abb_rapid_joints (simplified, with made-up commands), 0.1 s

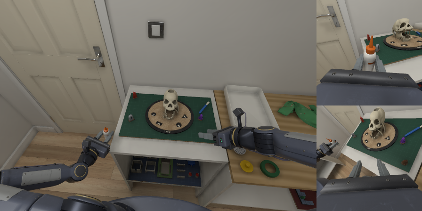R joints 56 18 46 131 45 20 93, 412 -153 189, 44 61 -65, 56 -76 -33, 46. L joints 85 61 39 133 -57 -48 125, 436 299 87, 96 -20 -20, -23 -95 -19, 31. Torso joints 533. Base. Head 6 48. Camera 50 9 745, 66 7 -74, 10 -99 0
T_ROB_R: MoveAbsJ [55.6,17.7,46.2,130.8,44.9,19.9,92.8], v10, fine, tool0;
T_ROB_R: g_MoveTo 46.3;
T_ROB_L: MoveAbsJ [84.9,60.6,38.9,132.7,-56.5,-48.0,125.1], v10, fine, tool0;
T_ROB_L: g_MoveTo 31.0;
Set_torso [532.7];
Set_base [0.0,0.0,0.0];
Set_head [6.0,48.0];

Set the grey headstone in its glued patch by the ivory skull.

T_ROB_R: MoveAbsJ [45.3,27.3,45.1,128.9,43.3,10.2,93.6], v500, fine, tool0;
T_ROB_L: MoveAbsJ [87.2,61.1,40.9,132.8,-56.9,-44.8,133.3], v100, fine, tool0;
T_ROB_L: g_MoveTo 29.0;
Set_base [-0.1,0.0,0.0];
